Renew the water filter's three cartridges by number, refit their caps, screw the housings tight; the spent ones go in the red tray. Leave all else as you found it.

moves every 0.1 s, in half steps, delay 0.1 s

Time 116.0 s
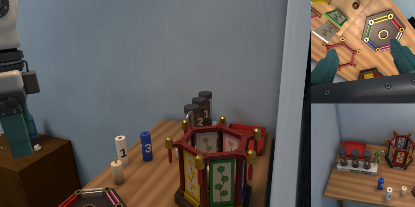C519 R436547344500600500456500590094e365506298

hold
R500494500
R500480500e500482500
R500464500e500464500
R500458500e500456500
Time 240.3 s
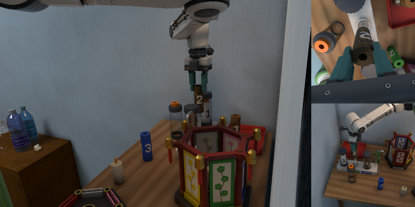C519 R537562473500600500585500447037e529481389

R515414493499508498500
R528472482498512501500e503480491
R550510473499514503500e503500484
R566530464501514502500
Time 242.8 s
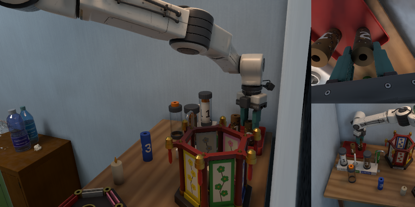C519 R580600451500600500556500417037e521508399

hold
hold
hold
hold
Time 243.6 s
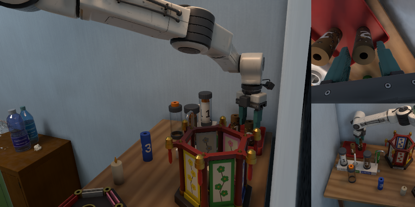C519 R580597451500600500556500417049e523505395

R488424496501514497505e533448439
R477440489504530494500e528454424
R460464480504548492500e522468421
R445480474503564491500
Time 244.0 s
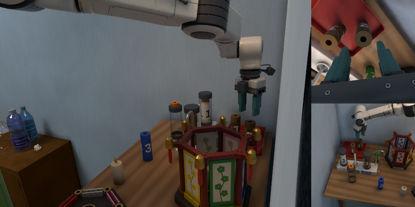C519 R577584449503600501542500409049e528496380

R439486474503572491500
R439488474501574491500
R446490476499574492500
R455494477499574490500e498504475
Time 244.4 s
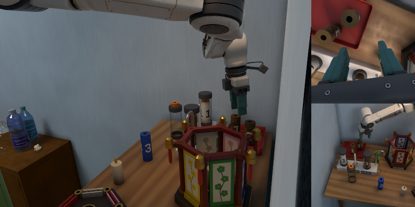C519 R564581443511599499492500400054e529496367

R466496480497574491500e498508492
R474498483495574491500e497510505
R479500488493574492500e497514516
R484502490493574492500e497516522
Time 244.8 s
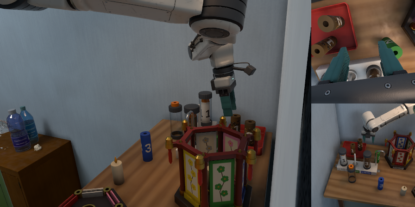C519 R557580439515598489441500419054e529498367

R486502490492574494500e496518527
R484500490492576494500e495516525
R484500490490574495500e495512523
R482500491491574497500e495514525
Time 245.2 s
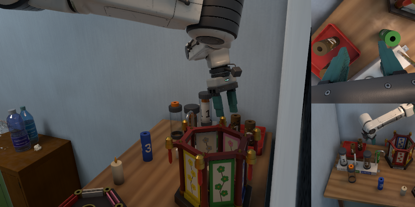C519 R554580437510597476407500462054e528501372

R482500489489574499500e495516523
R480500492489574499500e494516521
R481500494492574501500e494516513
R480502496496574501500e494518500
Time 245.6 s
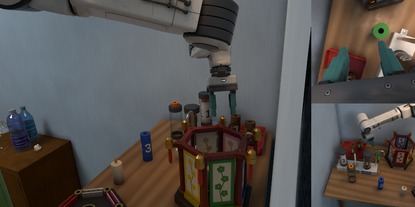C519 R550581435495594467401500516054e526504376

R476506491498570501500
R471514482500568500500
R470516478500556500500
R475516481500536500500
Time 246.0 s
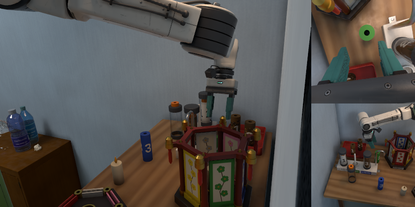C519 R545583433479594473422500562054e525510370

R484510489500518500500
hold
R499500498
R500500500500500500500
